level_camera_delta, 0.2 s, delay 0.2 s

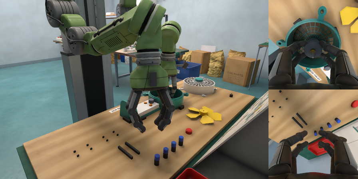R 37 240 370, 3 98 -21, 99 0 13, 30, tips 18 -23 147, 18 23 147, -18 23 146, -18 -23 147. L 136 293 692, -1 100 0, 14 0 -99, 31, tips 19 23 146, 18 -24 146, -18 -24 146, -18 23 146. Base. Camera 351, -1 37 93, 100 2 0

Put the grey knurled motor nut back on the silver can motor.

R500500500t500500500i500500500m500500500r500500500 L500501501500609500501t500501500i500499500m500499500r500501501 B500500500
